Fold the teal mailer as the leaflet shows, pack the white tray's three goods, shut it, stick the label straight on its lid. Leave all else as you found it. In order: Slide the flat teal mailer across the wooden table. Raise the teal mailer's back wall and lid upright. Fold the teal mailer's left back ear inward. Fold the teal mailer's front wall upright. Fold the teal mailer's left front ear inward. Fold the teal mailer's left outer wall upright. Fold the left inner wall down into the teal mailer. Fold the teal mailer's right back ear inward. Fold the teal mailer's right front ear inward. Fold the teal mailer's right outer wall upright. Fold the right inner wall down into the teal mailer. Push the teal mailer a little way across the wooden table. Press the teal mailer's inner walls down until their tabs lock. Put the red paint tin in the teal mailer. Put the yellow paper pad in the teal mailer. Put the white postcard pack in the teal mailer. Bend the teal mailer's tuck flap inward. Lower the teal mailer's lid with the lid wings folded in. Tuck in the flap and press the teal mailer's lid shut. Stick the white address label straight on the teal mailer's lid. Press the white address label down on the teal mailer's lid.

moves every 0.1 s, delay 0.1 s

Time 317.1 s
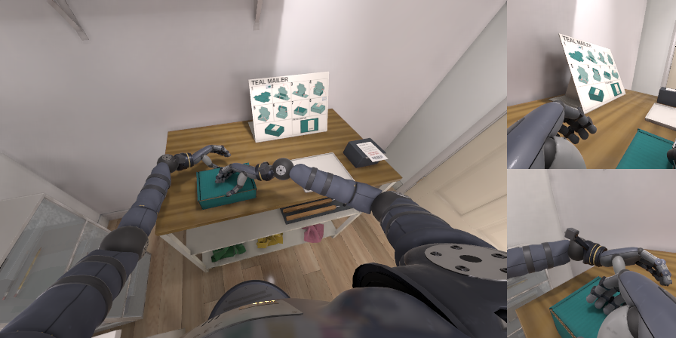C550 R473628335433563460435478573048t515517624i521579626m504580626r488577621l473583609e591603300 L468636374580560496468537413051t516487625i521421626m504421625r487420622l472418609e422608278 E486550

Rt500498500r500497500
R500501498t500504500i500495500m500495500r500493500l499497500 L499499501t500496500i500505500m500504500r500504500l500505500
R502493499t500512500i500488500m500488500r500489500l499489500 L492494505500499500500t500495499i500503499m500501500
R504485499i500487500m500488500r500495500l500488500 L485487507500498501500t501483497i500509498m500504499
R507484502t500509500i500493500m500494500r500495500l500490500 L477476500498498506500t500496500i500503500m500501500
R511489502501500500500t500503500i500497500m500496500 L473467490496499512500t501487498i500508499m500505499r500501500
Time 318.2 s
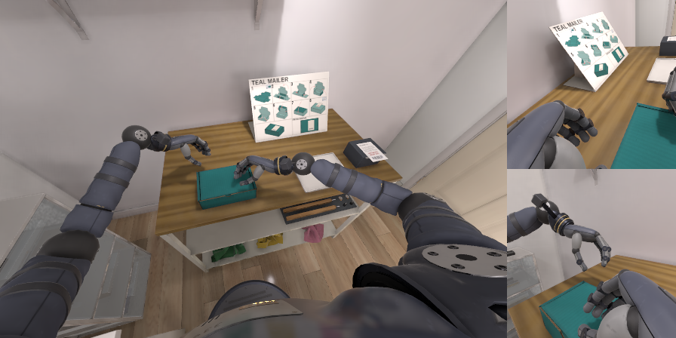C551 R490621339431565469439471574018t515531624i521563625m504564625r488566621l473568609e603597295 L449620360538592489452509413040t515480624i521425625m504425625r487425622l472423609e400599272 E486550

R563497513511507502500 L501504459501510530500
R566498514512507502500 L502503475501507517500
R566498514512507501500e525491460 L502501491500503506500
R566499514512508501500e519494461
R566500515512508501500
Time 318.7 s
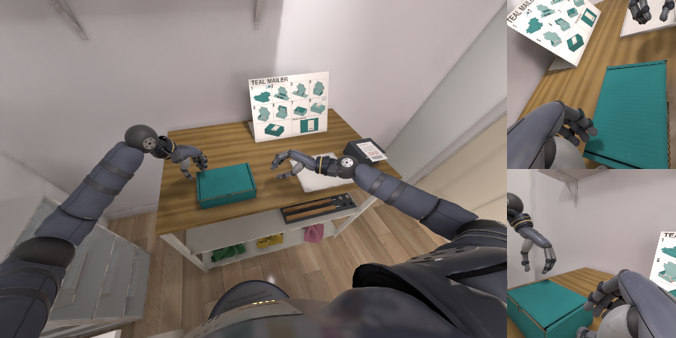C550 R524619347427567492450454573021t515529624i521565626m504565626r488566621l473568609e620591275 L447621346501599488442491419040t515481624i521425625m504425626r487425622l472423609e392595268 E486550

R566500514512508500500
R566500513513509499500 L500500500
R566501514513509499500e496514472
R565502513513509498500e494514478
R563502511513511497500e493514479
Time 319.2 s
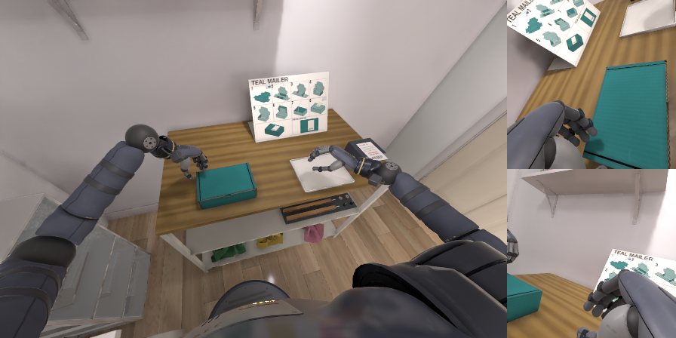C550 R560619356428566520461437567021t515529624i521565626m504565626r488566621l473568609e623595256 L447621346502599488442491419040t515481624i521425625m504425626r487425622l472423609e392595269 E486550

R561504507512514496500e492515477
R561507500513519493500e488518469
R561510493513524491500e482522461
R561513488513527491500e475526459
R560515487513528492500e469528466
